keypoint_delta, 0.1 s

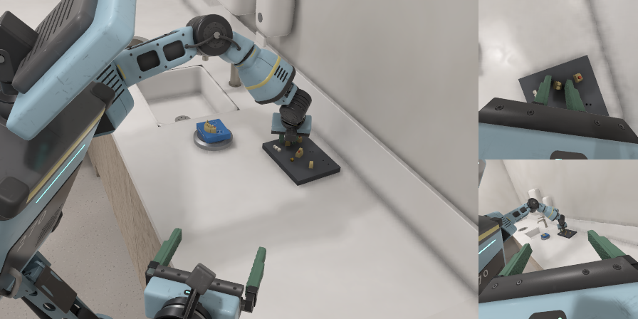R -6 517 475, 26 7 96, 97 -1 -26, 110. L 191 879 1264, 3 87 49, 100 0 -7, 28. Base. Camera 917, 3 61 79, 100 -5 0

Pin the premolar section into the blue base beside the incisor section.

R500500500 L500500500472500502528500498 B500500500
